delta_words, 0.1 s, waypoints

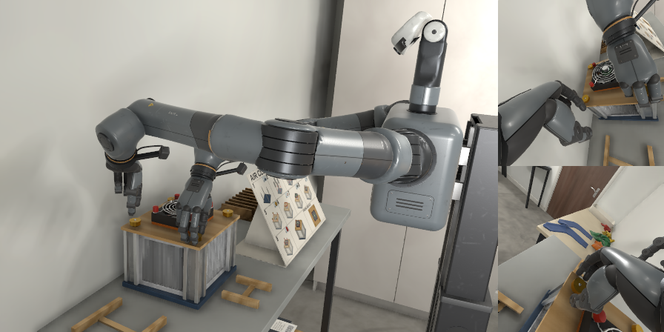R -99 502 1055, -1 100 0, -34 0 -94, 38, tips 16 20 123, 26 74 125, 6 74 125, -13 40 66. L -244 415 1010, 0 100 0, 17 0 -99, 19, tips 17 -21 124, 26 -71 126, 6 -44 75, -13 -41 66. Base. Camera 697, 2 29 96, 100 -6 0

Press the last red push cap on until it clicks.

R right 0 tipaway 0 open 1t500500500i500500500m500501500r500500501 L right 0 open 1t501500500i500500500m500500499r500500500 B500500500
